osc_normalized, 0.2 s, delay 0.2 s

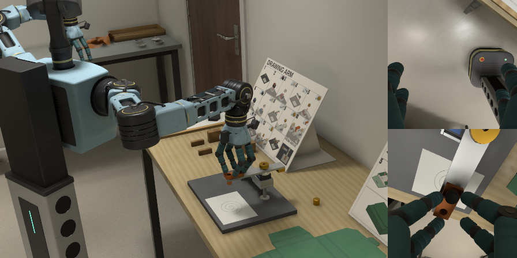R 192 -524 143, -9 1 -100, -12 -99 0, 20, tips 19 -18 131, 19 18 131, -19 18 131, -19 -18 131. L 406 427 290, 0 0 -100, 0 -100 0, 112, tips 19 66 131, 19 -66 131, -19 -66 131, -19 66 131. Base. Camera -816 -1293 830, 68 61 -40, 64 -76 -8

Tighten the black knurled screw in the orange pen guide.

[0.031, -0.032, 0.004, 0.001, 0.001, 0.694, 0.65, 0.000, 0.000, 0.000, 0.000, 0.000, 0.000, 0.000, 0.000, 0.000, 0.000, 0.000, 0.000, 0.000, 0.000, 0.000, 0.000, 0.000, 0.000, -1.00, 0.000, 0.000, 0.000, 0.000, 0.000, 0.000, 0.000, 0.000, 0.000, 0.000, 0.000, 0.000, 0.000, 0.000, 0.000]
